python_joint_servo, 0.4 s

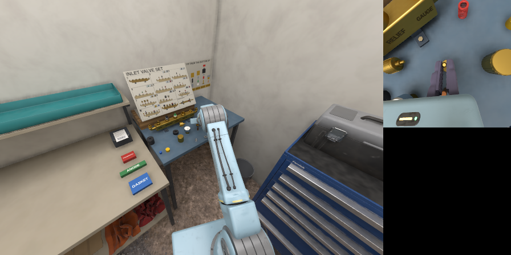R joints 1 55 -11 76 84 12 93, 821 -77 863, 74 -2 -67, -2 -100 0, 8. Torso joints 461. Head -13 38. Camera 24 165 1461, 76 -18 -62, -23 -97 0
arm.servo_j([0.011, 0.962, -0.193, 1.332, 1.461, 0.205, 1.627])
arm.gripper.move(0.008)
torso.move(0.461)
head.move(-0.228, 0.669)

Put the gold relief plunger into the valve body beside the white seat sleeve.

arm.servo_j([-0.164, 1.000, -0.489, 1.167, 1.117, 0.430, 2.068])
arm.gripper.move(0.000)
head.move(-0.228, 0.666)
